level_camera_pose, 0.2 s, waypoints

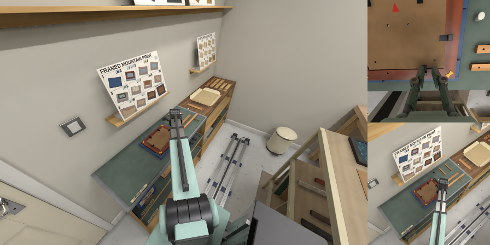R -88 780 718, -11 99 5, 55 2 83, 20. Base. Head -56 42. Camera 840, 0 67 74, 100 0 0
R478695430489599505555502583020 B500500500 E500500

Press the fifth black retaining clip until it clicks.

R478695430489599507555500583019
